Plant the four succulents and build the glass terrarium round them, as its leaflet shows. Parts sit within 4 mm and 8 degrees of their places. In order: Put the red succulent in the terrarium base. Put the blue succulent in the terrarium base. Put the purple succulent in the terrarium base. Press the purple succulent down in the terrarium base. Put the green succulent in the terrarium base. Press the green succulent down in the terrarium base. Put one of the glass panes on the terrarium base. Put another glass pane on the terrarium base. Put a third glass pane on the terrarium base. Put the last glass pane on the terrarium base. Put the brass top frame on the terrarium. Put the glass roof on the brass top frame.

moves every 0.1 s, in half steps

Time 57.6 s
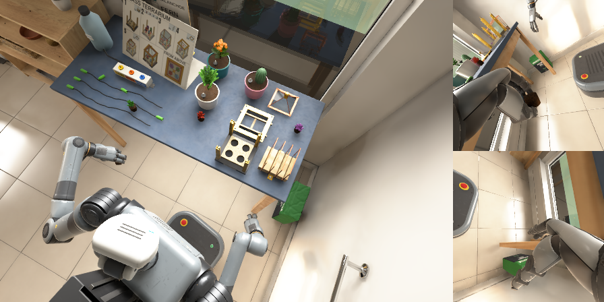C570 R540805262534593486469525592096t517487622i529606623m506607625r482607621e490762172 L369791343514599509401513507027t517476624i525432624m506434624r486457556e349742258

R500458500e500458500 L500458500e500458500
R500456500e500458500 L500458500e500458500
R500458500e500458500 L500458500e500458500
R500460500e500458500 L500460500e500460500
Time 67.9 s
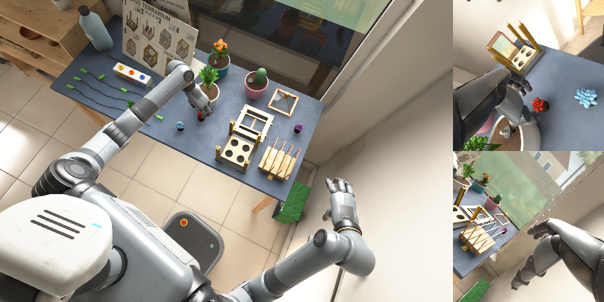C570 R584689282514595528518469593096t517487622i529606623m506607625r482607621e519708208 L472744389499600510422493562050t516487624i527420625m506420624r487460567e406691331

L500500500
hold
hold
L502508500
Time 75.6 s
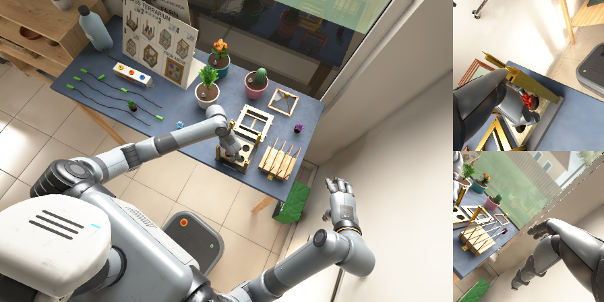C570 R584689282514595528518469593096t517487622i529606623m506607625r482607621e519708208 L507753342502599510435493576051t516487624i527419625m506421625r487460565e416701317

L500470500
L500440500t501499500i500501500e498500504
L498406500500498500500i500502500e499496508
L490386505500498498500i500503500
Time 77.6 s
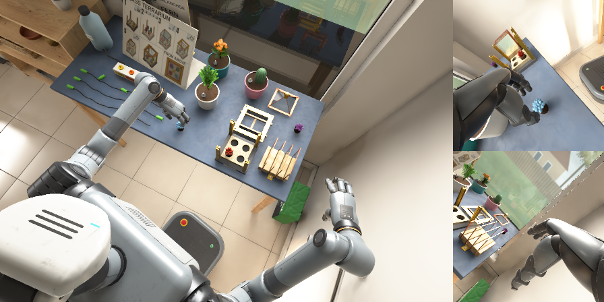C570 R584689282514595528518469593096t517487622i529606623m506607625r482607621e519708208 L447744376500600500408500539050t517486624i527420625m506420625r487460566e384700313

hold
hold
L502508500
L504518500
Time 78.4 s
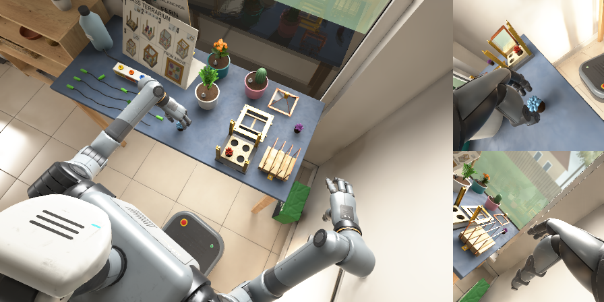C570 R584689282514595528518469593096t517487622i529606623m506607625r482607621e519708208 L448753376500600500408500539050t517486624i527420625m506420625r487460566e386700313

L500532498
L500522498
hold
L500502500
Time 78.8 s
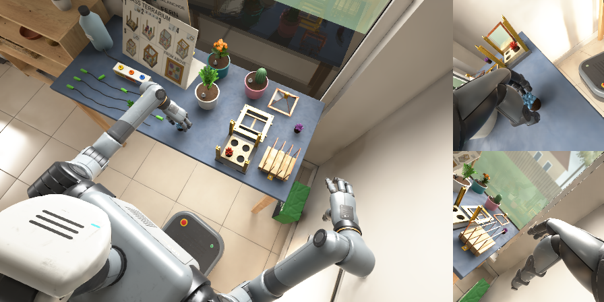C570 R584689282514595528518469593096t517487622i529606623m506607625r482607621e519708208 L448758376500600500408500539050t517486624i527420625m506420625r487460566e387701312

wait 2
L500502500t500495500i500505500m500505500
L500504500
Li500505500m500505500
Lt500496500i500505500m500505500
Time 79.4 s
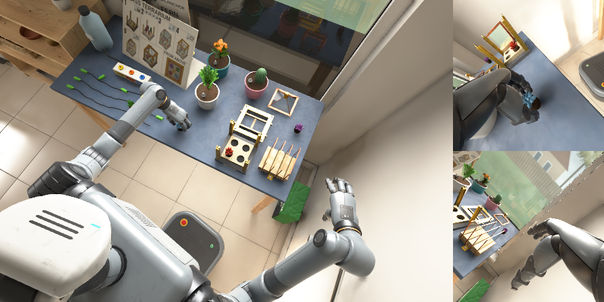C570 R584689282514595528518469593096t517487622i529606623m506607625r482607621e519708208 L448758376500600501408500539041t517482624i526425625m506424625r487460566e387701313

Lt500496500i499505500m500505500
Li499505500m500505500
Lt500496500i499505500m500505500
Lt500496500i499506500m500505500
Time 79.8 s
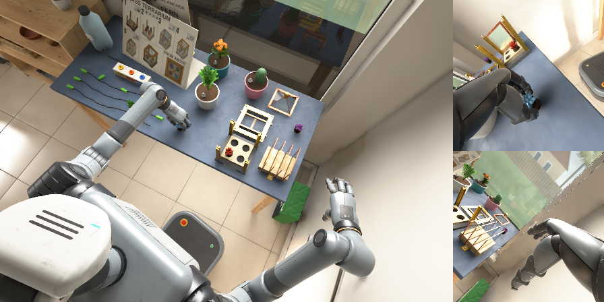C570 R584689282514595528518469593096t517487622i529606623m506607625r482607621e519708208 L448758376500600501408500539032t517479624i526430625m506430625r487460566e387701313

Lt500496500i499506500m500505500
Lt500499500i500501500m500501500
L502496500t500494499i500503499m500503499
L506474498500498500500t501487497i500505498m500505498r500500497
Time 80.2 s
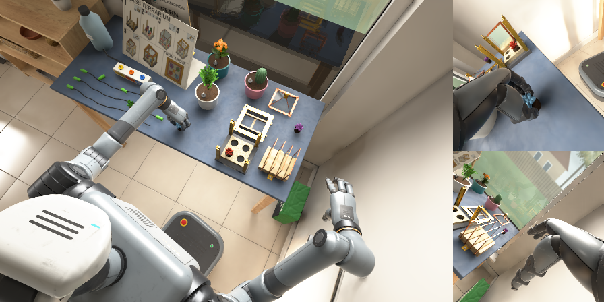C570 R584689282514595528518469593096t517487622i529606623m506607625r482607621e519708208 L448758376500600501408500539029t517478624i525433625m506432625r487460566e387701313

L512448493500494500500t501483496i499508498m500507497
L531428482500488500500m500507497
L554418468500480498500t501484496i499509498m500509497r500500497e507514480
L573420459500472498500e518520473
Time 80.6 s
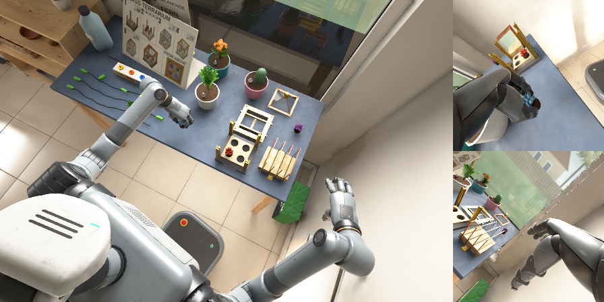C570 R584689282514595528518469594096t517487622i529606623m506607625r482607621e519708208 L455744373501600501405500531026t517475623i525434625m506433625r487459563e386702310

L581428453498468500500r500500497e526520474
L587434450498466500500r500500497
L589436452500464500500
L591436450500464500500r500499497
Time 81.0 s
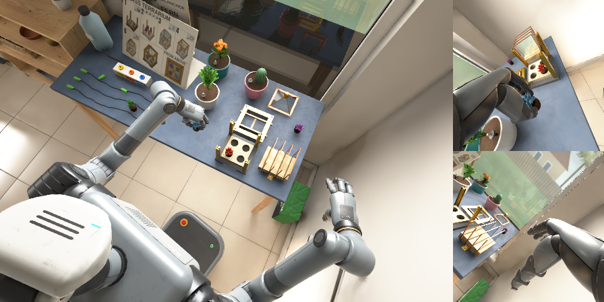C570 R584689282514595528518469594096t517487622i529606623m506607625r482607621e519708208 L473729362500600500400500505026t517475623i525434625m506433625r487459559e393706305

L591438450500466500500
L593442448500464500500e563512488
L595448448500462498500r500499499e571510485
L599464445500462498500e556502502
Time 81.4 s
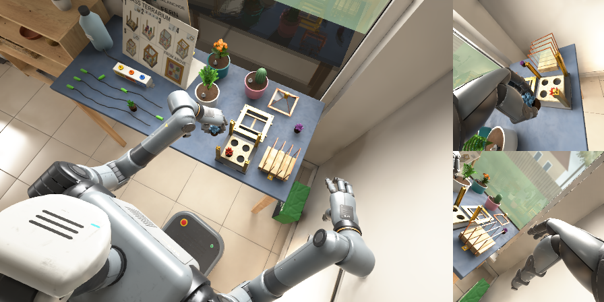C570 R584689282515595528518469594096t517487622i529606623m506607625r482607621e519708208 L493716352501600500403501478026t517475623i525434625m506433625r487458557e406708303

L601484443502460500500e549496511
L597504446502460500500e543490519
L591520450500462498500e538486526
L568548464500472498500e523492515
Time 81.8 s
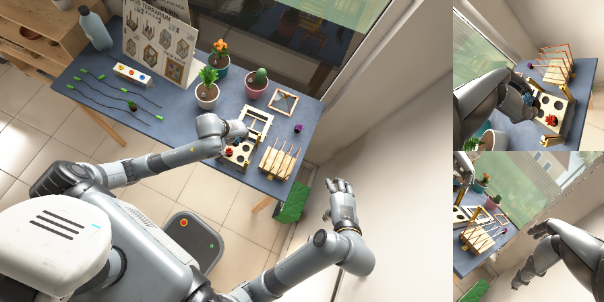C570 R584689282515595528518469593096t517487622i529606623m506607625r482607621e520708208 L514716340501600500413500451026t517475623i525434625m506433625r487458557e416707307

L545572477500482500500e506498500
L519594489500490500500e489506489
L504602498e479510483
L496586500
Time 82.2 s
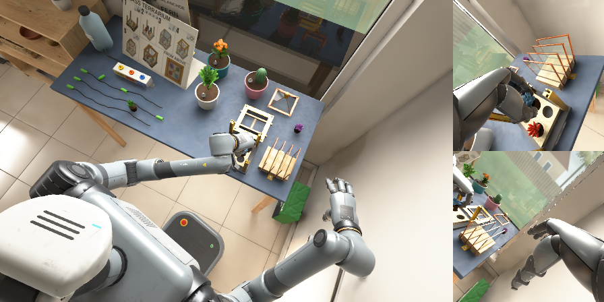C570 R584689282514595528518469593096t517487622i529606623m506607625r482607621e519709208 L521734336500600500418500443026t517475623i525434625m506433625r487458557e416707305

L496558500
L496530500
L498512500t501489498i500506499m500506498r500499499
hold
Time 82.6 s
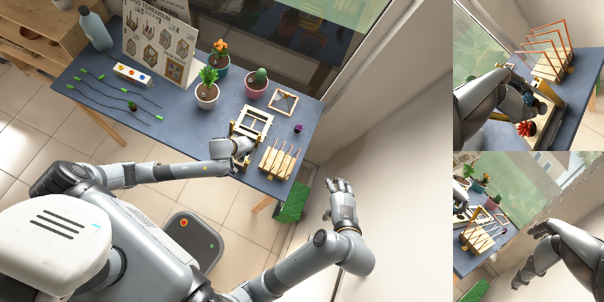C570 R584689282514595528518469593096t517487622i529606623m506607625r482607621e520709209 L520742336501600500418501443026t517475623i525434625m506433625r486458557e414708304

hold
hold
L498506498
L498516494498500498500
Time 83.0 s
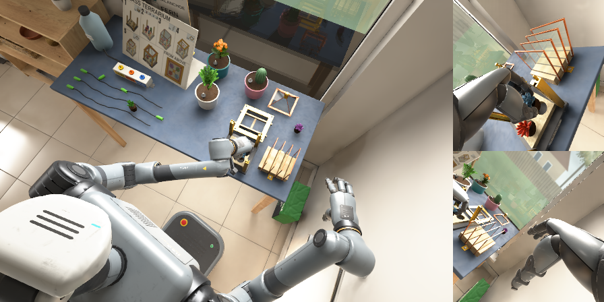C570 R584689282514595528518469593096t517487622i529606623m506607625r482607621e520709209 L520743336501600500418501443026t517476624i525434625m506433625r486457556e414708304

L498528494
L498536498
L498538500
L500534500
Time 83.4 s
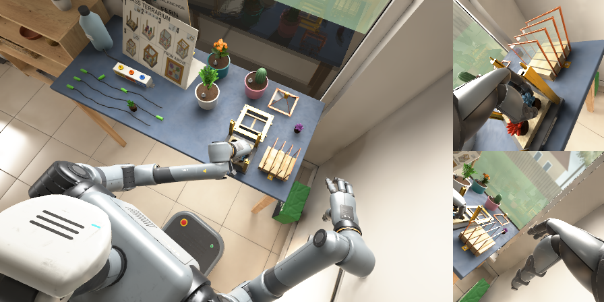C570 R584689282514595528518469593096t517487622i529606623m506607625r482607621e520709209 L520750336501600499418501443026t517476623i525434625m506433625r486457556e413709302

L500526498
L500518498i500506498m500507498
L498508498t501488497i500507498m500507497
Lt501486497m500508497
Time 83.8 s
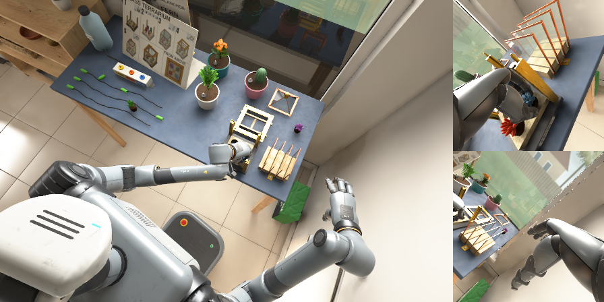C570 R584689282514595528518469593096t517487622i529606623m506607625r482607621e520709209 L520753335501600499418501443026t517475623i525434625m506433625r486457556e413709301

Lt502485497i499508498m500509497
hold
Lt501489498i500506499m500507498
Lt500496499i500502499m500503499
L500498500t500501500i500499500m500499500
Lt500502500i500499500m500499500
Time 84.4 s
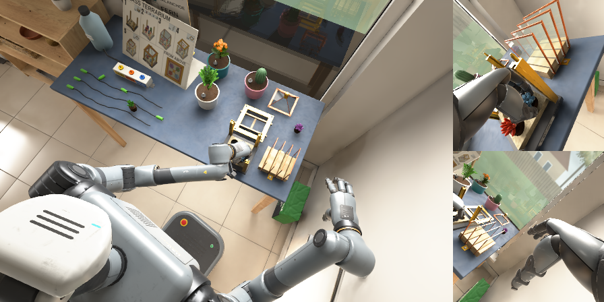C570 R584689282514595528518469593096t517487622i529606623m506607625r482607621e520709209 L520753335501600499418501443028t517476624i525433625m506432625r486457556e413709301

Lt500502500i500498500m500498500
Lt500502500i500498500m500498500
Lt500505500i501493500m500494500r500501502
Lt500510500i501488500m500490500r500502505
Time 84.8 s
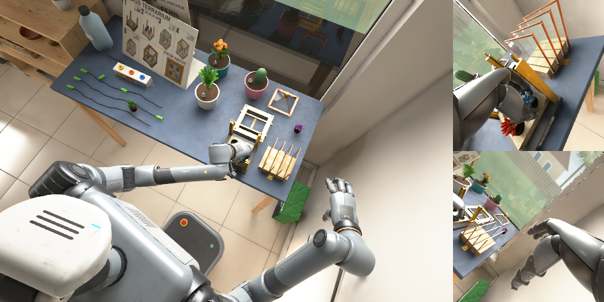C570 R584689282514595528518469593096t517487622i529606623m506607625r482607621e520709209 L520753335501600499418501443033t517479624i526430625m506429625r486457556e413709301

Lt500508500i501490500r500503506
Lr500502507
Lr500501505
L500496500r500500504
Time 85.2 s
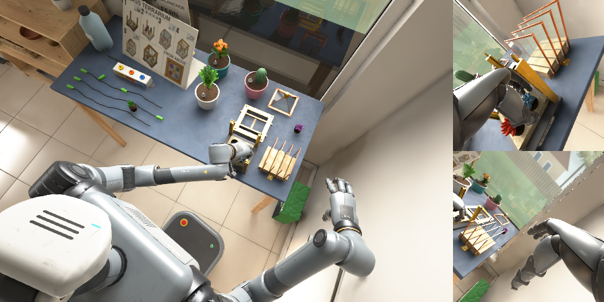C570 R584689282514595528518469593096t517487622i529606623m506607625r482607621e520709209 L520753335501600499418501443050t517486624i527420625m506420625r487460564e413709301

L498476500
L498448502
L493414512502500500500r500500501
L486392527502498498500
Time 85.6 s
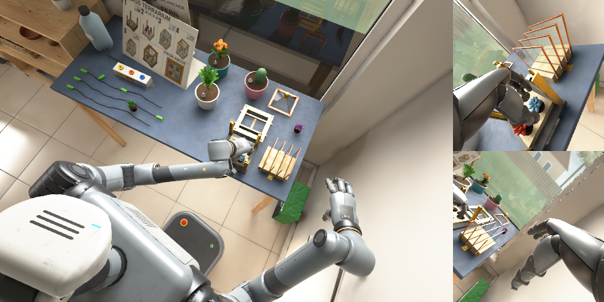C570 R584689282514595528518469593096t517487622i529606623m506607625r482607621e520709209 L519742337502600500418501443051t517487624i527420625m506420625r487460566e413708303

L471388552504494496500
L459396575508492493500e481484539
L448412592509490489500
L439430604511488487500
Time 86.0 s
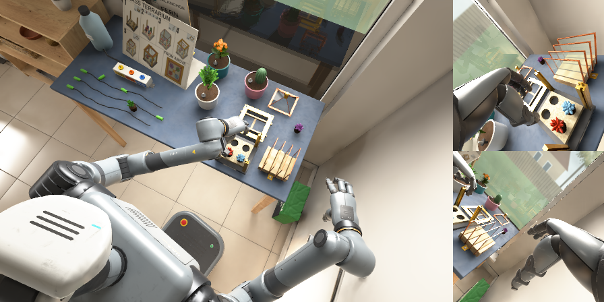C570 R584689282514595528518469593096t517487622i529606623m506607625r482607621e519708208 L511720352507600505421509439051t517487624i527420625m506420625r487460567e409705310

L431448609513488489500
L427460611515486489500
L421462609515486489500
L415462604513486491500
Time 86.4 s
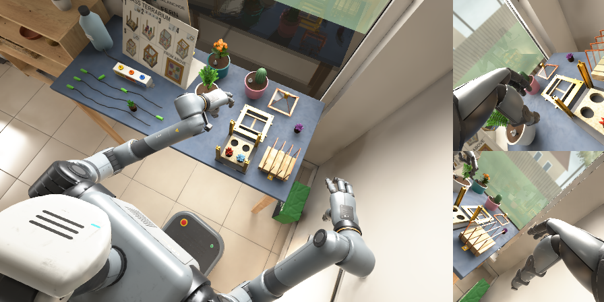C570 R584689282514595528518469593096t517487622i529606623m506607625r482607621e519708208 L496710376515598517429522433051t517487624i527420625m506420625r487460567e399703314

L408460596512484495500
L402458589512482497500
L395456579508482499500
L388454565506482500500
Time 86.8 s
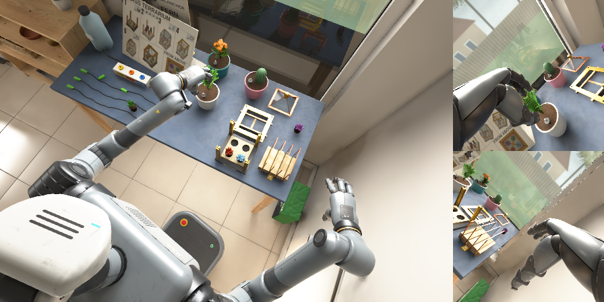C570 R584689282514595528518469593096t517487622i529606623m506607625r482607621e519708208 L478703394515596525437529428051t517487624i527420625m506420625r487460567e389699316

L381454552504482502500
L376454540504482502500
L382456530506482500500
L391460519506484500500
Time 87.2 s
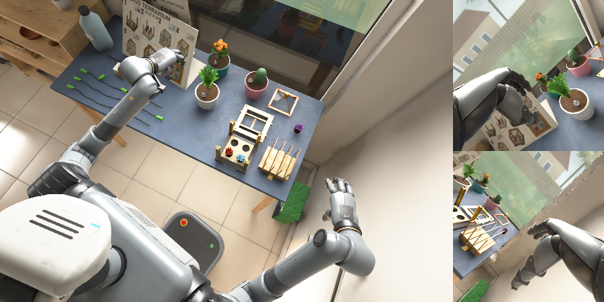C570 R584689282514595528518469593096t517487622i529606623m506607625r482607621e519708208 L449692405511594531448532421051t517487624i527420625m506420625r487460567e378696314

L417470511506488500500
L444480506504492500500
L474490504
L492496503500498502500
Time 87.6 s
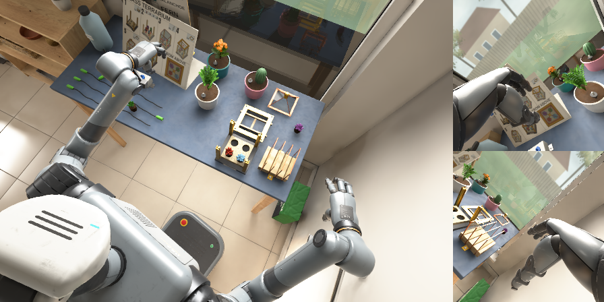C570 R584689282514595528518469593096t517487622i529606623m506607625r482607621e519708208 L435687407509593535453535419051t517487624i527420625m506420625r487460567e372695311

hold
L502500500
hold
hold
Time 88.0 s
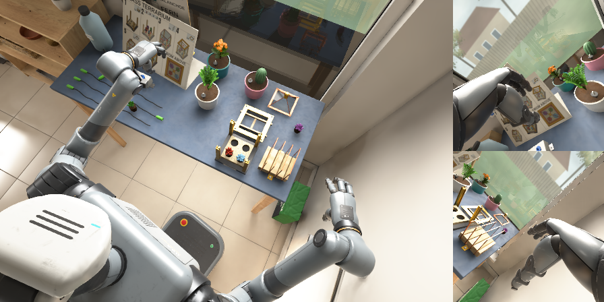C570 R584689282514595528518469593096t517487622i529606623m506607625r482607621e519708208 L435687407508593535453534418051t517487624i527420625m506420625r487460567e372695311

B503500502
B513500507
L502502502 B528500514
B541501520
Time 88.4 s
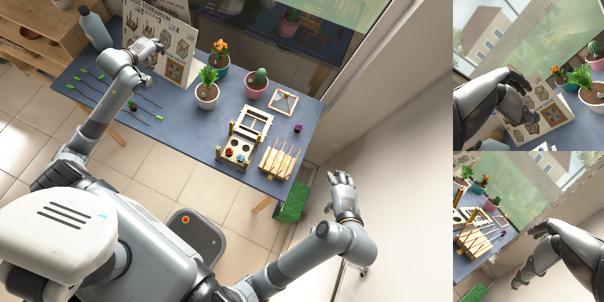C570 R586688290514595529515469594096t517487622i529606623m506607625r482607621e523708215 L435686411507593535456535417051t517487624i527420625m506420625r487460567e374695314

B551501525
R505506512 L503508510 B558502528
B561502529
R496498500 L496498498 B559502528
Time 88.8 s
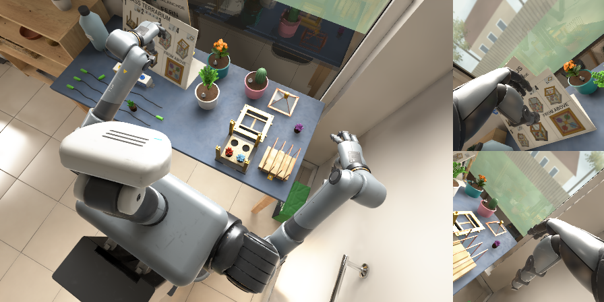C570 R596689325511595530507469595096t517487622i529606623m506607625r482607621e538708241 L434687432504594535463534414051t517487624i527420625m506420625r487460567e381695328

B553501524
B543501520
R500498494 B532500515
L500496494 B517500508
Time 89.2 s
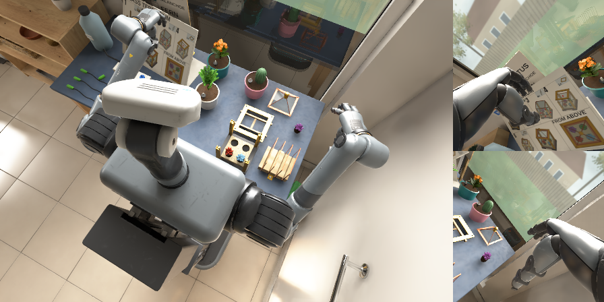C570 R601690348509595530502470595096t517487622i529606623m506607625r482607621e548708263 L433687447502594535468534412051t517487624i527420625m506420625r487460567e386695339

hold
hold
hold
hold
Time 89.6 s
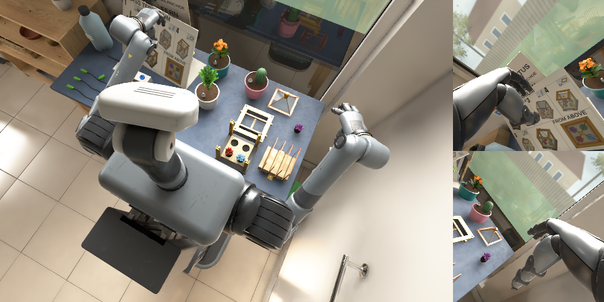C570 R600689347510595531502469595096t517487622i529606623m506607625r482607621e549708264 L433686445502593536468535412051t517487624i527420625m506420625r487460567e387695340

R502502506
hold
hold
hold
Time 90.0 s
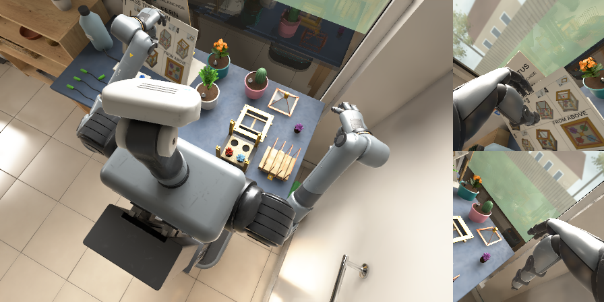C570 R600689348509595530502469595096t517487622i529606623m506607625r482607621e549708264 L433687446502594535468534412051t517487624i527420625m506420625r487460567e387695340

hold
Rr500499500
Rr502480501
Rr504448488
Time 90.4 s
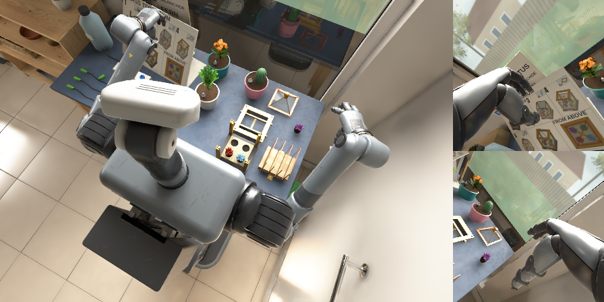C570 R600689348509595530502469595096t517487622i529606623m506607625r483596622e549708264 L433687446502593535468534412051t517487624i527420625m506420625r487460567e387695340

Rr505437459
Rr503455448
Rr501482458
hold
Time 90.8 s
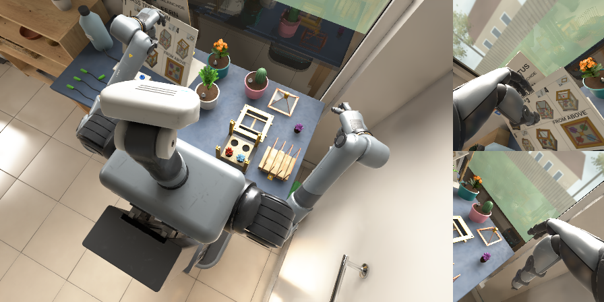C570 R600689347510595530502469595096t517487622i529606623m506607625r487540571e549708264 L433687446502593535468534412051t517487624i527420625m506420625r487460567e387695340

Rr500500493
R500504502t500502501i500498501m500497500
R497522514496496498500t500508502i499492501m500492500
R492544529490490497500t500511502i499489501m500488500
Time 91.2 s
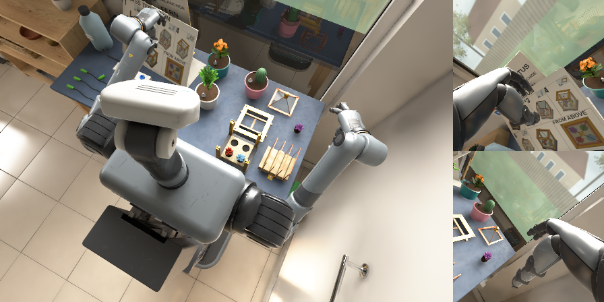C570 R600692349510595528500471596093t517492623i529601625m506602625r487540566e549708264 L433687446502593535468534412051t517487624i527420625m506420625r487460567e387695340

R487570543486484495500t500510501i499488500m500488500
R481590553484480493500t500512500i499489500m500488500
R478602560481478489500t500510500i499488500m500488500
R474608564479478489500t500511500i499488500m500488500e503498522
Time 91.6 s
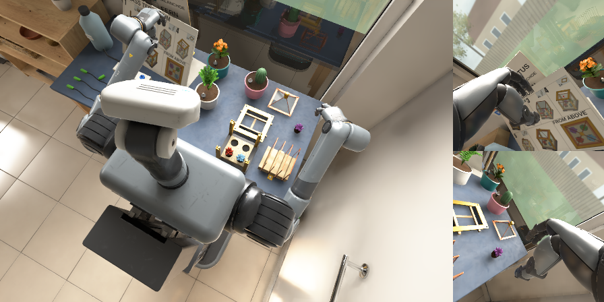C570 R596712361512598517484485598065t517505624i527586625m506587625r487540566e550708265 L433687446502593535468534412051t517487624i527420625m506420625r487460567e387695340

R472612564479478489500t500505500i500495500m500495500e506496534
R474610564477478489500t500504500i500496500m500495500e511492539
R478604556479480489500t500503500e511490539
R481592547483484491500t500503500e506492538
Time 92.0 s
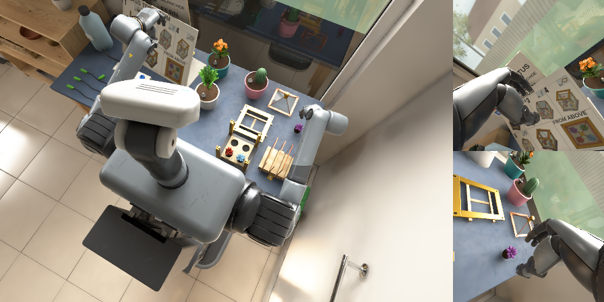C570 R591735374517598503468503595053t517511624i527580625m506581625r487540566e552706273 L433687446502593535468534412051t517487624i527420625m506420625r487460567e387695340

R486572531488490495500t500503500
R491548519494494496500t500504500i500497500m500497500
R497522508t500501500i500499500m500499500
R498506500500498498500t500501500i500501500m500501500
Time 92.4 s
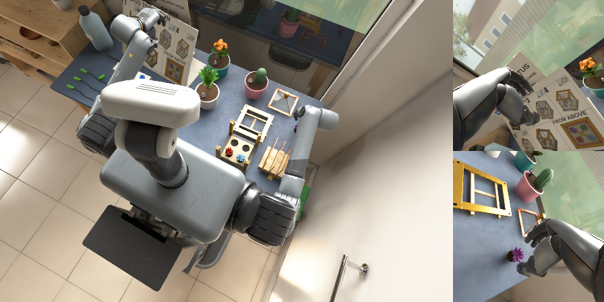C570 R589744377519598499464508593049t517514624i526579625m506579625r487540566e553706278 L433687446502593535468534412051t517487624i527420625m506420625r487460567e387695340

R500500498i500501500m500501500
Ri500501500m500501500
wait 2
R502506500
R504516502
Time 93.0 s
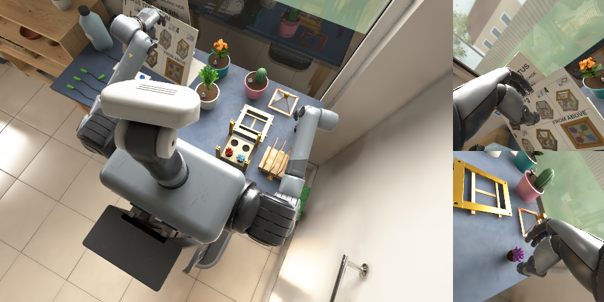C570 R589745377520598499464509593050t517514624i527580625m506580625r487540566e553706277 L433687446502593535468534412051t517487624i527420625m506420625r487460567e387695340

R502528502
R502536502
R500538500
R500536500502500500500
